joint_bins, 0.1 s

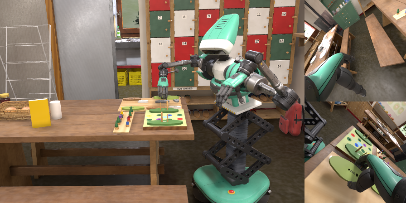R joints 114 104 -102 127 115 -65 -54, 375 -309 90, 1 -1 -100, 33 94 0, 53, tips 16 14 125, 20 83 125, 4 81 125, -13 79 122, -28 78 110. L joints -26 71 85 105 88 -98 -4, 373 544 285, -1 0 -100, -100 0 1, 96, tips 15 12 123, 21 -106 124, 4 -106 125, -13 -107 122, -28 -104 102. Torso joints 152. Base. Camera 1088 1705 693, -28 -92 -29, -95 30 -3

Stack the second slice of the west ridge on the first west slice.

129 114 134 130 126 131 146 102 127 125 128 128 130 128 128 128 128 128 129 128 128 128 128 128 128 128 128 128 128 128 255 128 128 128 128 128 128 128 128 128 128 128 128 128 128 128 128 128 128 128
